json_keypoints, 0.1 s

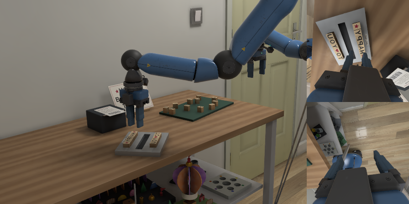R 549 -291 98, 0 0 -100, 0 -100 0, 94. L 462 585 75, 0 0 -100, 97 23 0, 28. Base. Camera -537 1363 505, 73 -63 -27, -66 -75 -4
{"right": {"points": [549.5, -291.2, 217.6, 549.4, -234.3, 97.5, 549.4, -348.3, 97.6]}, "left": {"points": [462.5, 584.2, 195.0, 485.8, 590.3, 75.0, 438.6, 579.1, 75.0]}, "base": [0.0, 0.0, 0.000]}

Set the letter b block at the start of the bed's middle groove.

{"right": {"points": [549.5, -291.2, 217.6, 549.5, -234.2, 97.6, 549.5, -348.2, 97.6]}, "left": {"points": [488.0, 534.9, 197.8, 511.9, 534.7, 77.8, 463.4, 535.5, 77.9]}, "base": [0.2, -0.1, 0.000]}
